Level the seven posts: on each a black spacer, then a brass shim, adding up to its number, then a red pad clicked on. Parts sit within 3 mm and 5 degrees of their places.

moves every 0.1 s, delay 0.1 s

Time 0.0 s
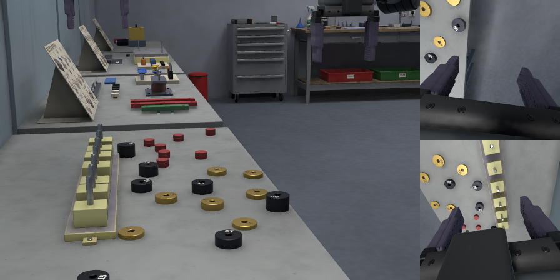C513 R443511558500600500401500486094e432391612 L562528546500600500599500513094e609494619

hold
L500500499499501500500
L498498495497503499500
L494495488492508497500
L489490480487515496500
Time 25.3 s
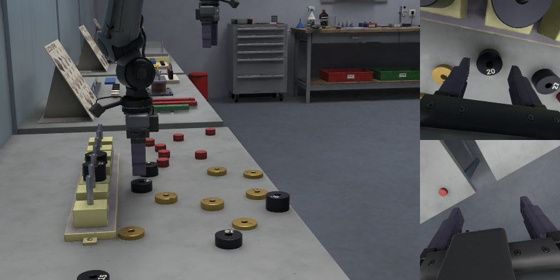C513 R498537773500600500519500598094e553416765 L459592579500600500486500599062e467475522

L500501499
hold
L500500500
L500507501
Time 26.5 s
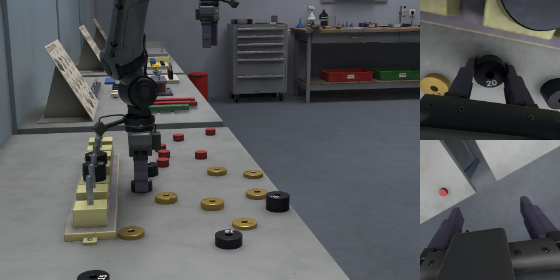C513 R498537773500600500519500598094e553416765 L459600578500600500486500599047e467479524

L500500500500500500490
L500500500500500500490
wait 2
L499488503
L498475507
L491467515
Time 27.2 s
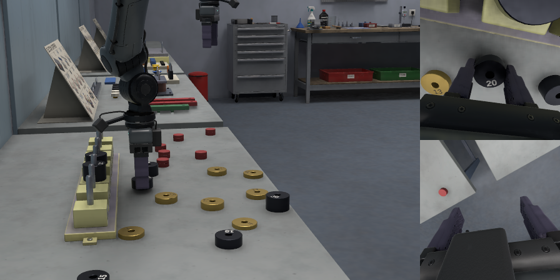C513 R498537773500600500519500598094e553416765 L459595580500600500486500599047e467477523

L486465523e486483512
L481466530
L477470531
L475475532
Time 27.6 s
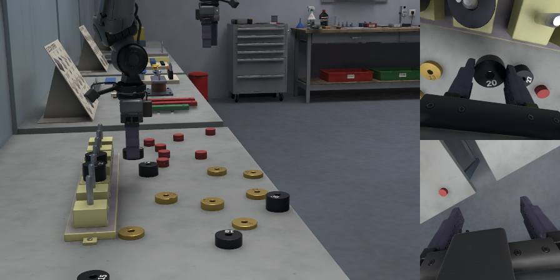C513 R498537773500600500519500598094e553416765 L451581592500600500486500599047e461471531

L473478533
L472480533
L471482533
L471486532
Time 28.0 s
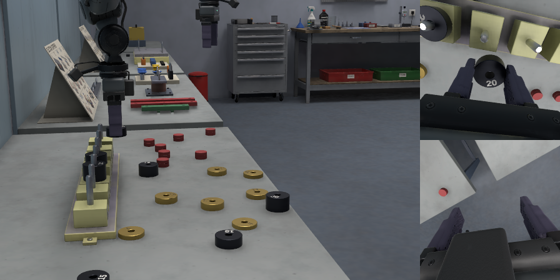C513 R498537773500600500519500598094e552416765 L439572606500600500486500599047e455468544

L473490530
L479498522
L486503514
L494504506
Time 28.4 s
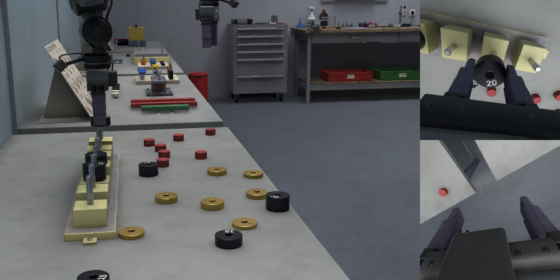C513 R498537773500600500519500598094e552416765 L429571616500600500486500599047e452468556

hold
hold
hold
L499503500
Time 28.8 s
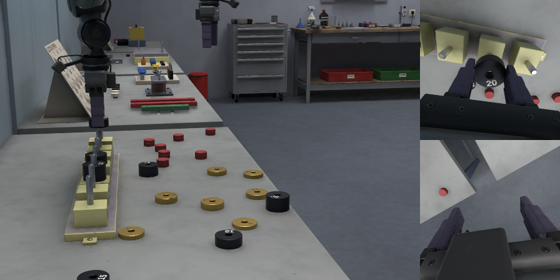C513 R498537773500600500519500598094e553416765 L429572617500600500486500599047e452468556

L499508500
L500509500
L500510500
L499519500
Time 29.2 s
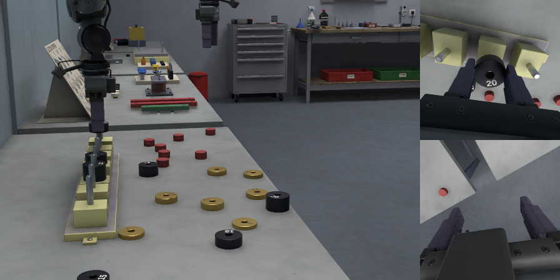C513 R498537773500600500519500598094e553416765 L429576617500600500486500599047e453471557

L500528500
L500522500
L500509500
L500502500
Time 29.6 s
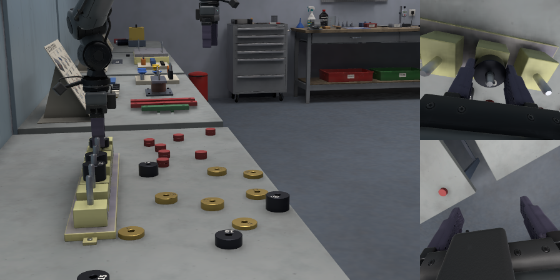C513 R498537773500600500519500598094e553416765 L429585617500600500486500599047e454476560

hold
hold
L500500500500500500515
hold
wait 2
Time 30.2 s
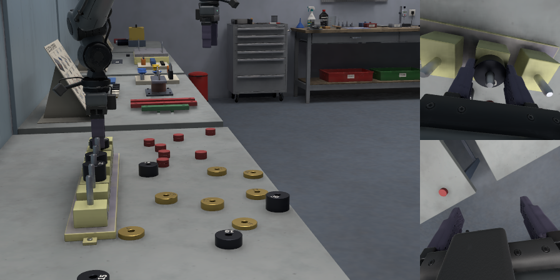C513 R498537773500600500519500598094e553416765 L429585617500600500486500599061e454476560

hold
hold
L501493500e498493498
L502480499e496485493
L510475497
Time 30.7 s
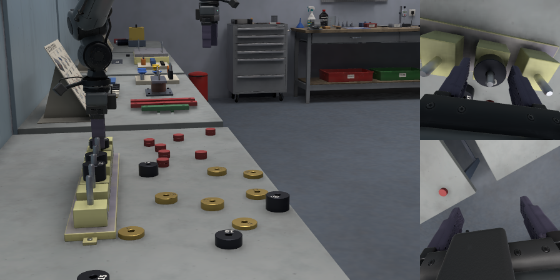C513 R498537773500600500519500598094e553416765 L429582617500600500486500599062e453472559

L526484493
L539501491
L544517490
L542525491
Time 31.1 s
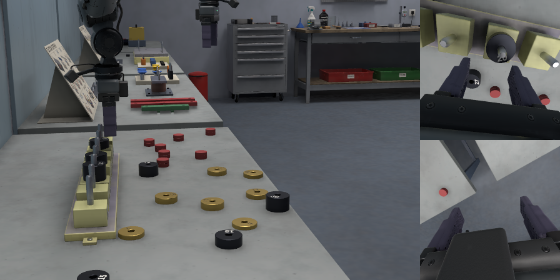C513 R498537773500600500519500598094e552416765 L442578614500600500486500599062e455473551

L540526491
L533523493
L523519495
L512513497
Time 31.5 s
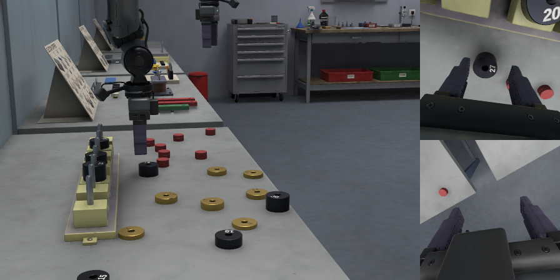C513 R498537773500600500519500598094e552416765 L458589610500600500486500599062e458480548

hold
hold
hold
L500500500
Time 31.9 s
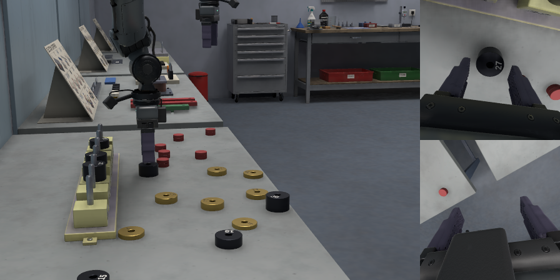C513 R498537773500600500519500598094e552416765 L460591609500600500486500599062e459481547

L500507500
L500519500
L501521500500500500460
L501512501500500500460
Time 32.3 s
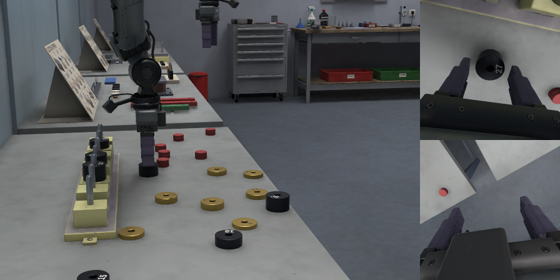C513 R498537773500600500519500598094e552416765 L460597609500600500486500599062e460485549

L499504501501500500460
L500501500501500500460
L500501499500500500490
L500501499500500500490
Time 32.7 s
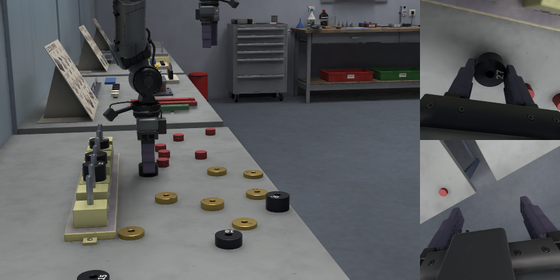C513 R498537773500600500519500598094e552416765 L460599610500600500486500599047e460485549

L500501499500500500490
hold
hold
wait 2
L498489493e496490493
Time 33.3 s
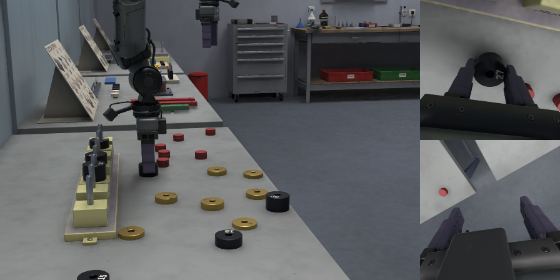C513 R498537773500600500519500598094e552416765 L460599610500600500486500599047e460485549

L496477486
L492468477
L491465470
L490467464
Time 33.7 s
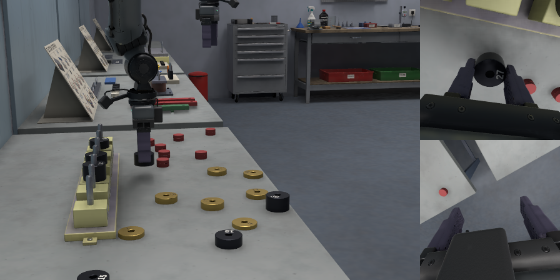C513 R498537773500600500519500598094e553416765 L457586600500600500486500599047e459476538

L489471461
L489475459
L488478458
L488481456e517478466
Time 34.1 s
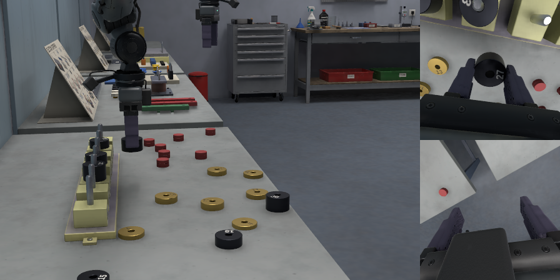C513 R498537773500600500519500598094e553416765 L452575582500600500486500599047e465466521

L488483456
L487485455
L487487454
L488490453
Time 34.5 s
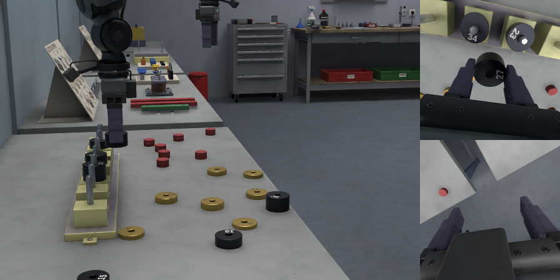C513 R498537773500600500519500598094e553416765 L446569562500600500486500599047e474459507

L487492453
L488496455
L489500460
L492505470
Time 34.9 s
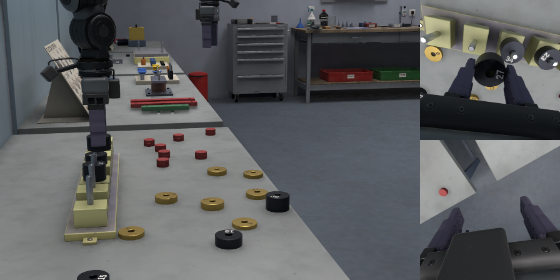C513 R498537773500600500519500598094e553416765 L441567543500600500486500599047e483456498

L494507481
L497505491
L499501497
hold
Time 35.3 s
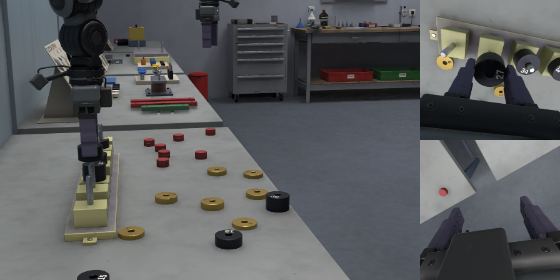C513 R498537773500600500519500598094e553416765 L440570537500600500486500599047e484457498

hold
L500503500
L500507500e496500503
L500509500
L499509500
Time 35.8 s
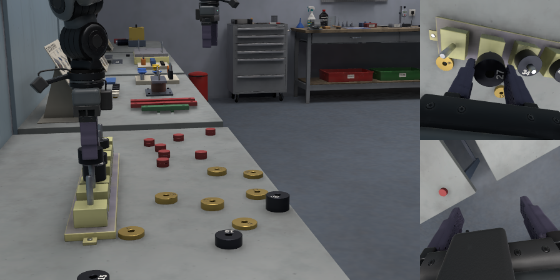C513 R498537773500600500519500598094e552416765 L440572537500600500486500599047e483457499

L500513500
L500517500
L500519500
L500518500
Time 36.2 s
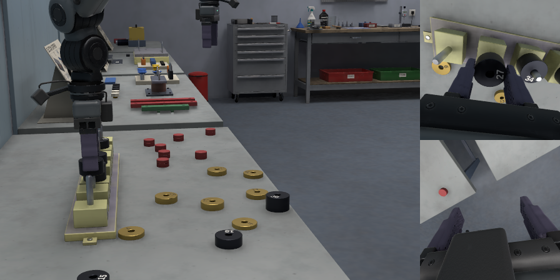C513 R498537773500600500519500598094e552416765 L440579537500600500486500599047e481461501

L500513500
L500507500
hold
hold
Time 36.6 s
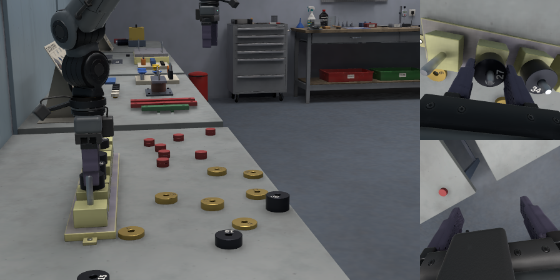C513 R498537773500600500519500598094e552416765 L440584537500600500486500599047e480463502

L499500500500500500515
hold
hold
L500500500
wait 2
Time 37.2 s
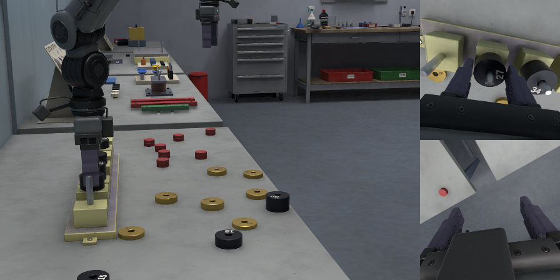C513 R498537773500600500519500598094e552416765 L440584538500600500486500599062e480463502

L502500500
L512495501
L525492502
L539495503
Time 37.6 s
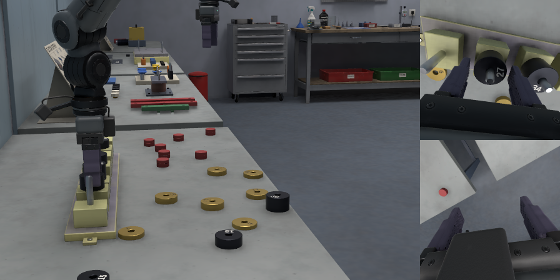C513 R498537773500600500519500598094e552416765 L443583538500600500486500599062e483461500

L550499504
L554502505
L553504505e519497488
L553505505
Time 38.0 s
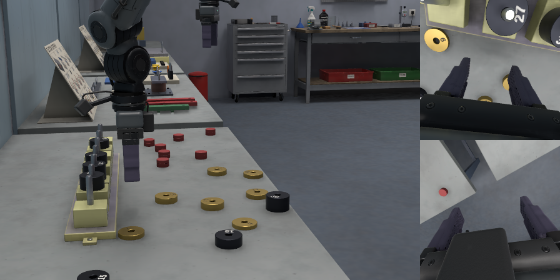C513 R498537773500600500519500598094e553416765 L465582539500600500486500599062e493460493

L552504505
L554505505
L553505505
L553504505
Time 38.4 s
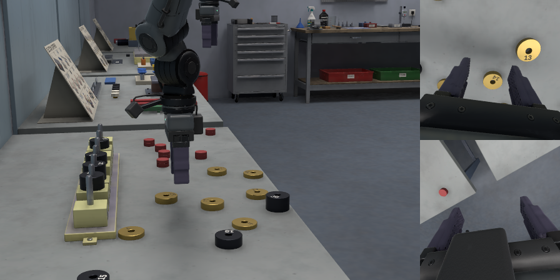C513 R498537773500600500519500598094e553416765 L488584542500600500486500599062e501460489

L553504504e519504494
L553505504e517505495
L553505505e514507497
L549505505e510509499
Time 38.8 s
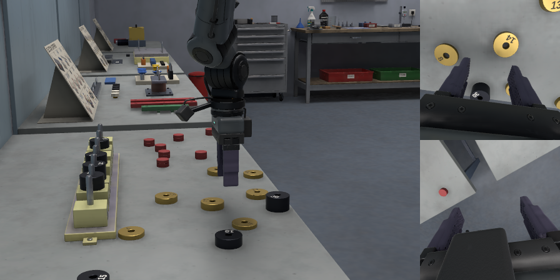C513 R498537773500600500519500598094e553416765 L512587543500600500486500599062e508463487

L546506504e510512500
L534508503
L522509502
L510506501
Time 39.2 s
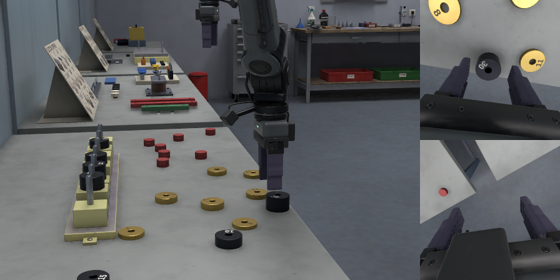C513 R498537773500600500519500598094e553416765 L530590545500600500486500599062e510468487

hold
hold
hold
L500513500
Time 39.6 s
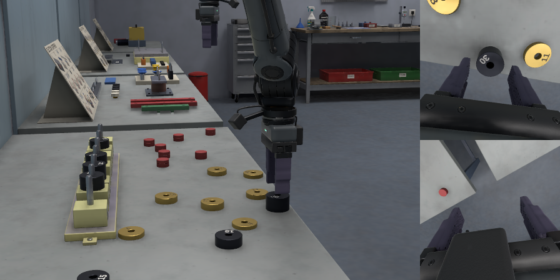C513 R498537773500600500519500598094e552416765 L531591545500600500486500599062e510469487

L500523500500500500460
L500518502500500500460
L500508500500500500460
hold
